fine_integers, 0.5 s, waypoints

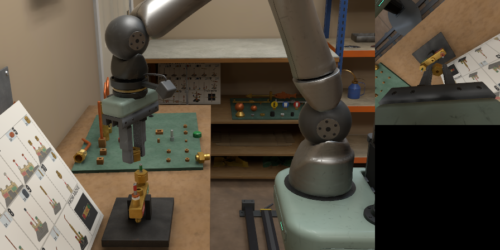R 445 206 175, 1 -3 -100, 49 87 -2, 26. Base. Camera 291 1065 549, 5 -94 -35, -100 -5 -2
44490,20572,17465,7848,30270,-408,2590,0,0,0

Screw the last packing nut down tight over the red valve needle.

43127,22965,14243,3964,31121,32,0,0,-2,0
